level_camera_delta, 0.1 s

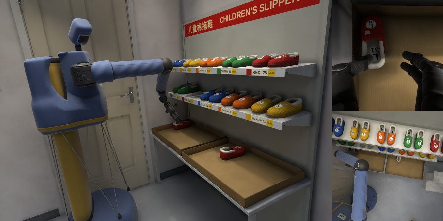R 47 615 1913, 42 90 13, 34 -2 -94, 72, tips 0 -48 176, 15 47 178, -15 46 178. Base. Camera 729, -2 26 97, 100 9 0

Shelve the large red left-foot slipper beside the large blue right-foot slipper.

R508511538503485495501i500500500m500500500 B500500500
